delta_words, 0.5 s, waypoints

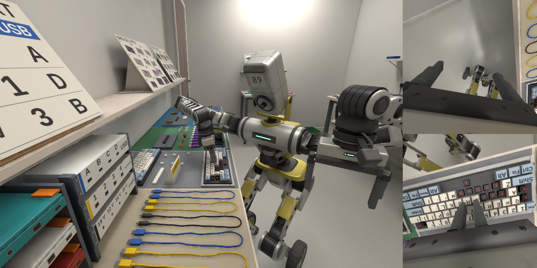R 43 394 740, 24 97 -1, -5 0 -100, 17. L 304 286 355, 0 100 0, -82 0 57, 110. Base. Camera 1239, -1 35 94, 100 4 0

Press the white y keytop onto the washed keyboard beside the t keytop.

R up 5 open 15 L right 0 B500500500
